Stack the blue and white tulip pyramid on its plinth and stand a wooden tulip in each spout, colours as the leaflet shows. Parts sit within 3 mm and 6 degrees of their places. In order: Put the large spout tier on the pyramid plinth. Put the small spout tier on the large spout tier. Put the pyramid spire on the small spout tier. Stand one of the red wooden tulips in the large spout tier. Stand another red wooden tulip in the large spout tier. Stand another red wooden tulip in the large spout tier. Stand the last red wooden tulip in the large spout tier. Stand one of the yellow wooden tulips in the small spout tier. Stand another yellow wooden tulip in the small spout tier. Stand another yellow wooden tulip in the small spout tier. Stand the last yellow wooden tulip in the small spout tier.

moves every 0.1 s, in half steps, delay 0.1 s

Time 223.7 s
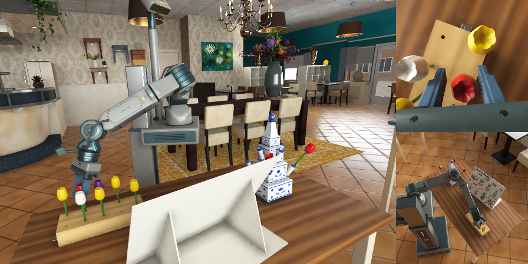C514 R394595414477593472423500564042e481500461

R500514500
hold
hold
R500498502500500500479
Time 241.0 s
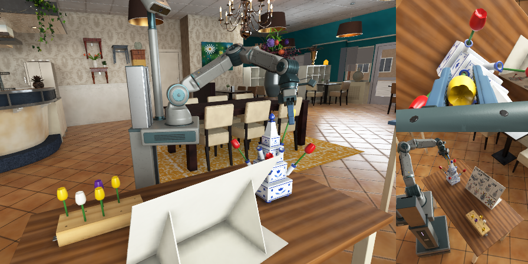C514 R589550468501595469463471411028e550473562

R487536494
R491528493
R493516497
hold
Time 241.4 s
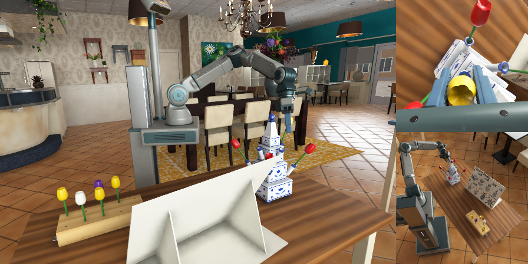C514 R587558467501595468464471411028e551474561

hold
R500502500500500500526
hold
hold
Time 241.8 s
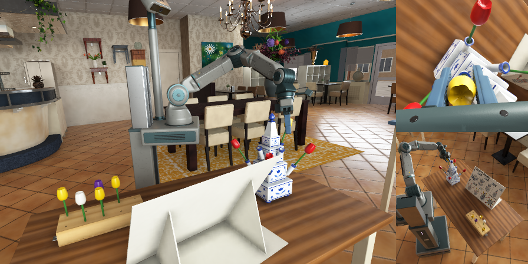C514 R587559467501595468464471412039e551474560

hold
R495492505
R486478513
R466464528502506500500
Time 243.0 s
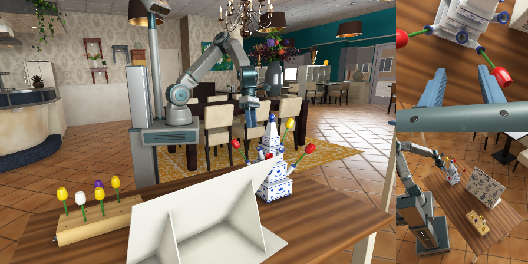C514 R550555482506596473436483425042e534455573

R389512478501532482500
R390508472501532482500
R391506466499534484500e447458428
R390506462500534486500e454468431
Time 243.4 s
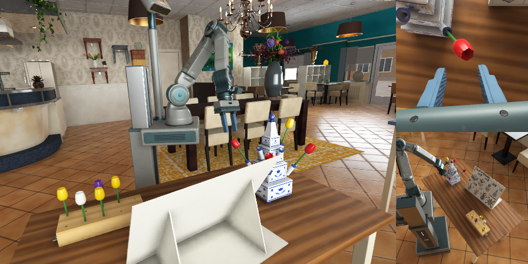C514 R527557477513595471419494442042e522443560

R390506462498536488500e462480433
R390504460499536492500e475488437
R389502458499538496500e492500441
R389504458500538500500e502510439
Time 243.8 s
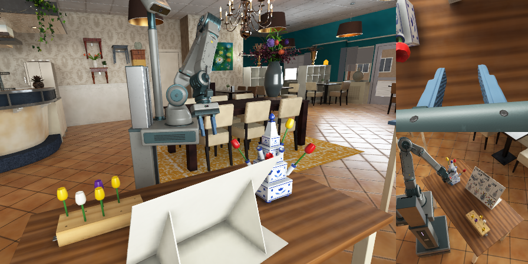C514 R504558469513594467406500465042e514438546

R389508456498538500500e507518434
R389508454498538500500e510524427
R391510454500538502500
R393512453500536502500
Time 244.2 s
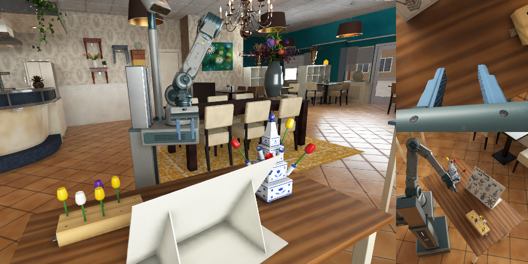C514 R481560459503593464400501493042e514441532

R393516453500536500500
R393518453500534500500e494544404
R394522451500534502500
R398524450500532502500
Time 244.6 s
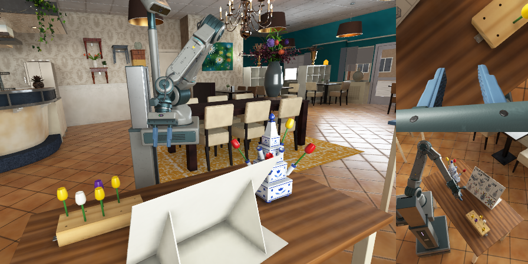C514 R458563449494594465402501518042e514449512

R400528448500532500500
R400530448498530500500
R403534445498528500500
R410536446500524500500e460566422
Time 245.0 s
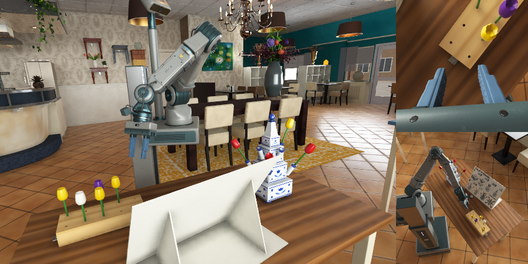C514 R437570438486594468408500540042e508460492

R416536449500520502500
R436530460500516502500
R457520473498510500500
R477510486498506500500
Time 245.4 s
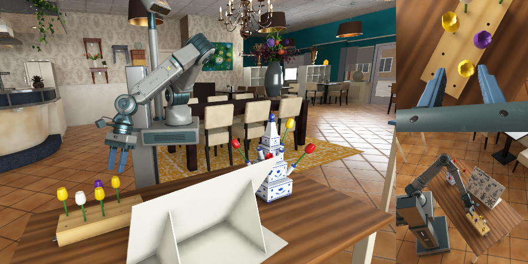C514 R421577428481594471415500553042e500473478

hold
R500500498
hold
hold
R500514500
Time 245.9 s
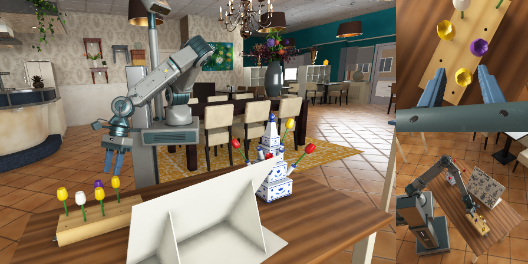C514 R420578427481594470416500554042e498475475

R502530500
R500550498
R500562498
R500566500e492544475
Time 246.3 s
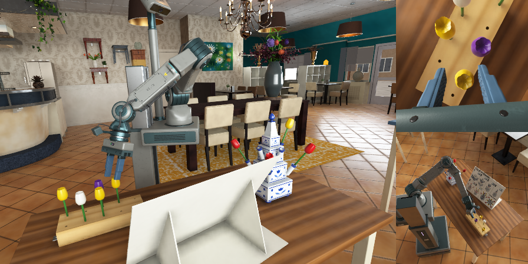C514 R420583426481594470416500554042e497478473

R502562500e496544478
R502548500e497534484
R500530500e496522490
R500514502e499510496
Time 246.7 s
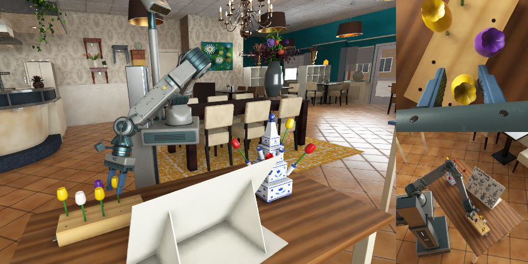C514 R420596426481594470416500554042e495487469

hold
hold
R500498500500498500479
hold
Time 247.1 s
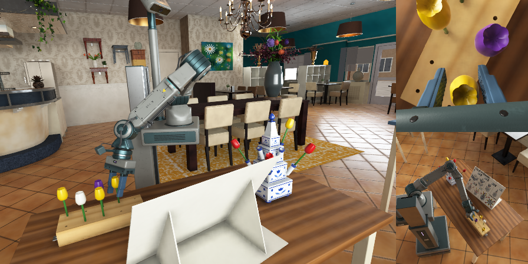C514 R420598427481593470416500554042e495488468

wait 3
R500500500500500500492
hold
hold
R500482500
R500460500
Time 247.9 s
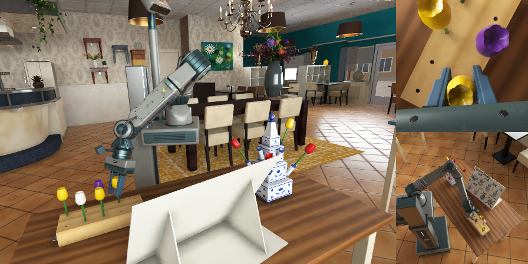C514 R420598426481593470415500553028e495488468

R500438500
R504426501
R527418502500494500500
R555418501500486500500
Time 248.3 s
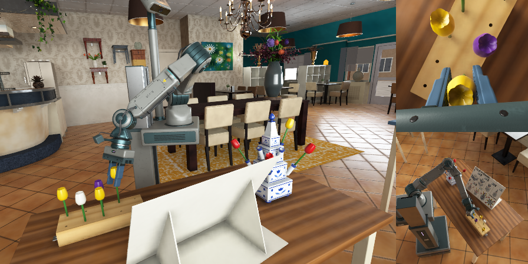C514 R420586426481593470415500553028e496480472

R582430502500482500500
R596442504500480500500e561454563
R604454503500478500500
R610460504500476500500
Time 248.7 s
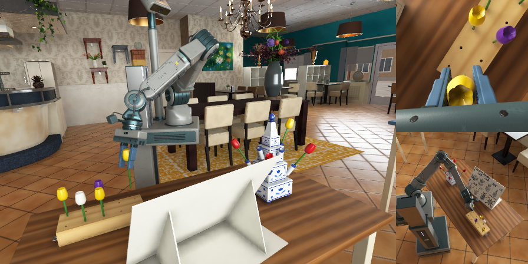C514 R435571427485593467410500543028e506468484

R612466503500474500500
R612468503500474500500
R612472503502472500500
R612474503502472500500
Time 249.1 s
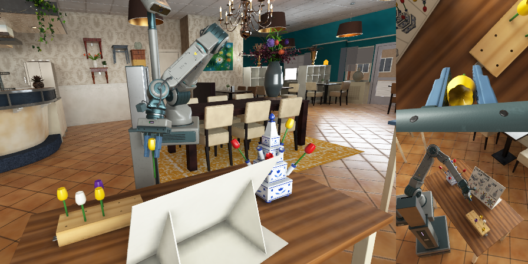C514 R459564428491593465403500525028e517460499

R614476503500470500500e534484559
R614476503500470500500e532486557
R614476505500470500500e527488554
R614476505500470498500e523490551
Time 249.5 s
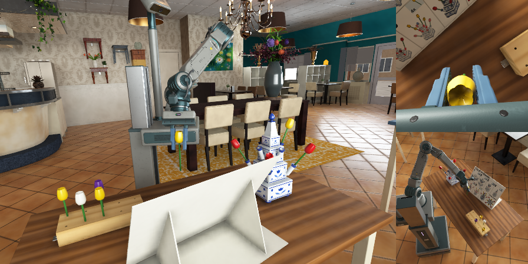C514 R483558429498593464400499504028e524456512

R614476505502470498500
R614476505506468499500
R614476505510468498500
R612478505512470498500
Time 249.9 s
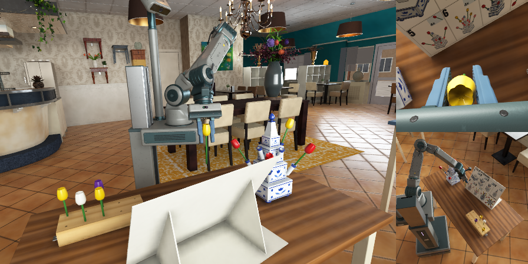C514 R507553430507594466402500482028e529455522

R613480507516470499500
R613480507520470501500
R613478507521470503500
R610478506521472503500
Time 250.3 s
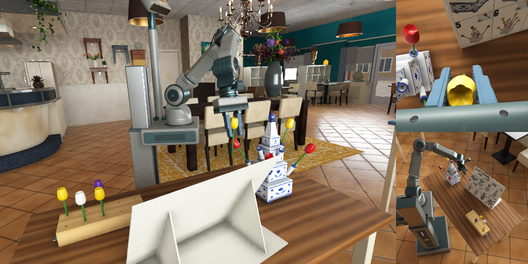C514 R531549432513597480408504460028e533458524

R610480506521474503500
R610480504521474505500
R610480502519476505500
R608484504517478503500
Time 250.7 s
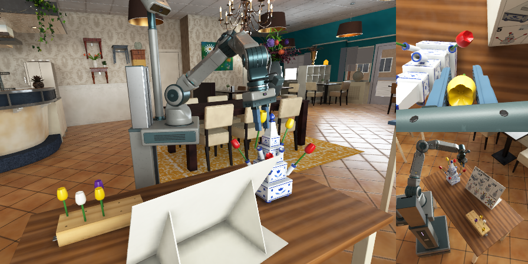C514 R554544433512599497418508444028e537465519

R599498510513480502500
R585510512506484501500
R561518512502490500500
R536518510502494500500
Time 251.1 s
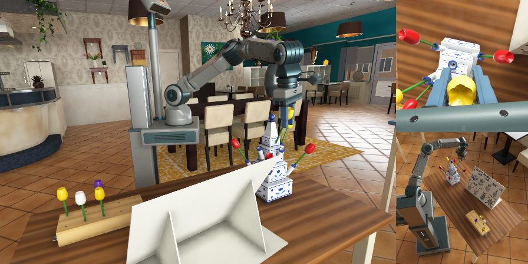C514 R575543435509599508427512433028e540474512

R515510506
hold
hold
hold
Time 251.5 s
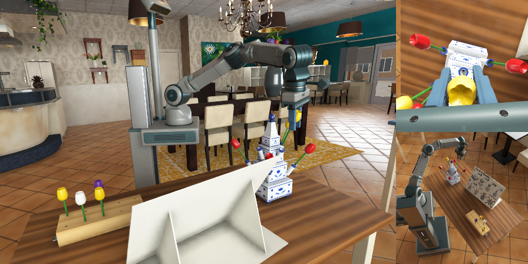C514 R580545436508599509428512431028e542477512

R501510504497500496500
R500520510497500494500
R498526514497502494500
R496532513
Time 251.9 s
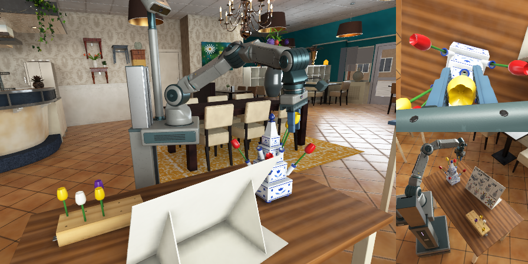C514 R580548438511599507429513431028e542476513

R494540513
R494542515
R494536515
R496526511
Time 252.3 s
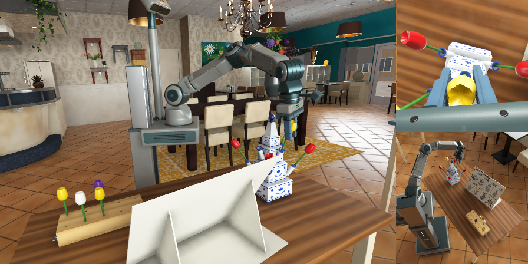C514 R579556440512599507428513432028e544476517

R497514507
hold
hold
R500502500500500500526
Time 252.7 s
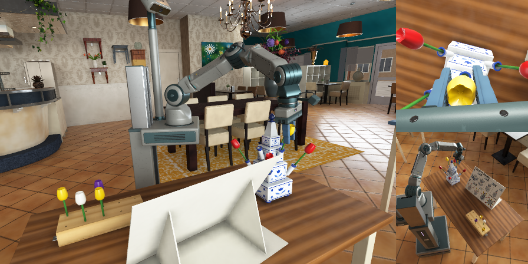C514 R578559441512599507428513432028e544477517

hold
R500500500
hold
R498496500
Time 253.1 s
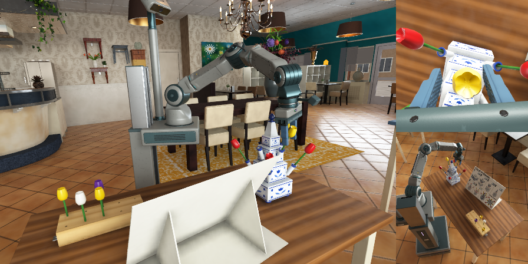C514 R578559441512599507428513432054e544477518

R493484505
R479470510
R451460510500504500500
R421460503498510498488e480454524
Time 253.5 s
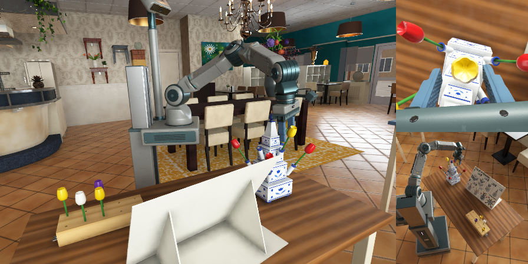C514 R575555443512599506428513432054e543474519

R401474492493514497500
R396492483491516497500
R394506473489518498500
R393514468487520498500
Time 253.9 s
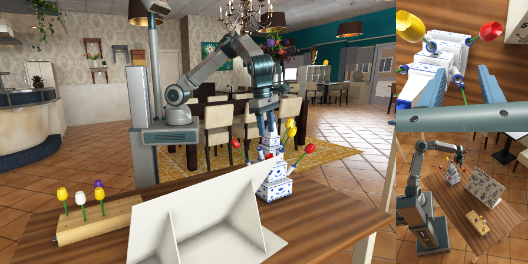C514 R555551441514599500421512439042e538465523

R393518468485520496500
R395520467483520497500
R395520465483522497500
R395522465482524499500
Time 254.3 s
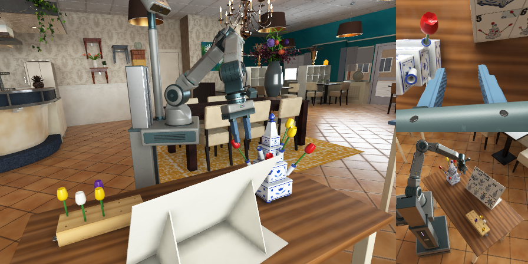C514 R532555433516598487413508450042e533460520

R393520466482524499500
R393520468484524501500e479498469
R391518470484524501500e478502465
R392518472486524500500
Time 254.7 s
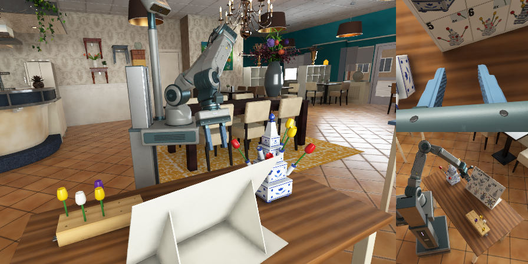C514 R510559426513595473406503466042e528458514

R390514474488524500500
R388512474492526501500
R389510478494526503500
R389510482498524502500
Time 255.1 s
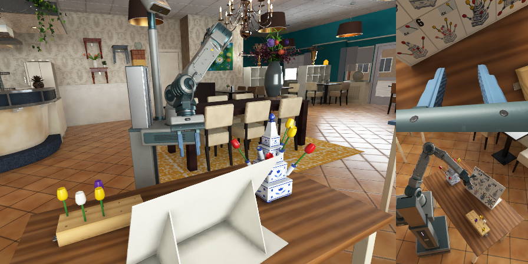C514 R486562420507593464401501484042e521458505

R386506485498524500500e467518451
R386502485500524500500
R387500489500524500500
R387498493500524500500
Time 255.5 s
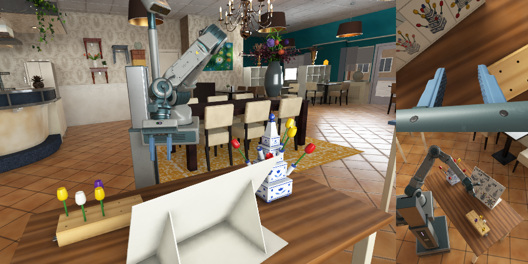C514 R463563417500593463400500501042e514462495

R386496495500524500500
R388494495500524500500
R388496495500524500500
R386500497500522502500
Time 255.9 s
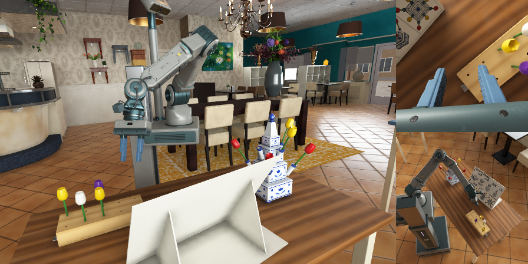C514 R439563415494593463402501519042e504465485

R388506495500522502500e448532454
R389510493498522500500e444536455
R391518490500520500500
R390526488500518500500
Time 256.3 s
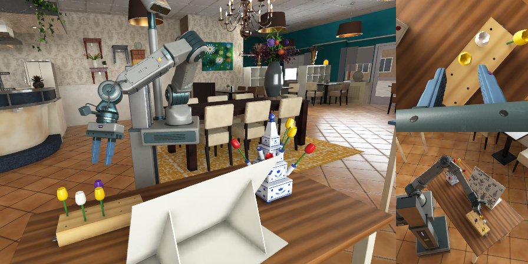C514 R415564414488593465406501534042e492471476

R394534488500516500500
R398540485498516500500
R408544485498516502500
R422544485500512502500
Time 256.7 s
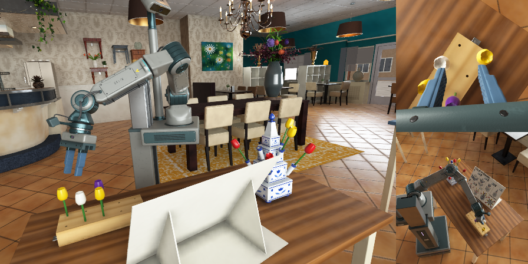C514 R393572410484593467411501546042e476481467

R447534487500508500500
R468522491
R485510496498502500500
hold
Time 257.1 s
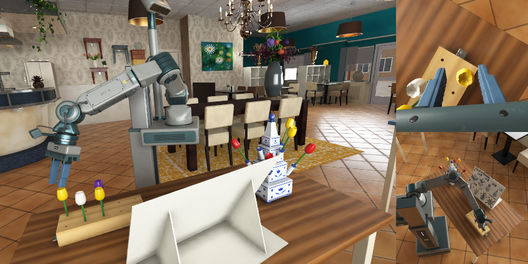C514 R383578408482593468413501550042e466490463

hold
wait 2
R502512500
R500528500500500502500
R500548500
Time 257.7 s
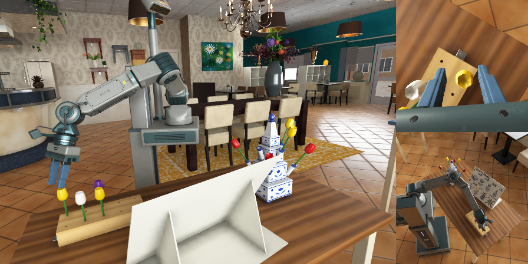C514 R383579408482593467414501550042e466491463

R500560500
R500564500
R500560502
R500546500
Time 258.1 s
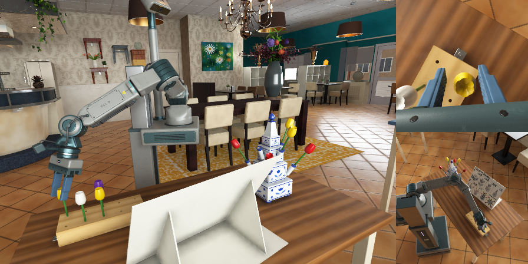C514 R383591408481593468414500551042e464497461

R500530500
R500512500
hold
hold
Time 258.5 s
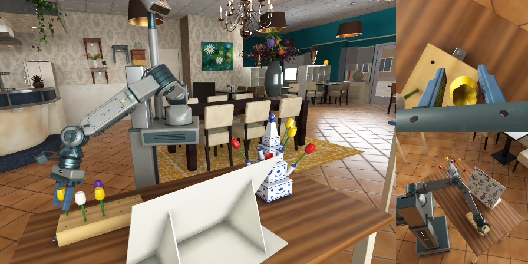C514 R382598408481593468414500551042e463501460

R502500500500500500479
hold
R500500500
hold
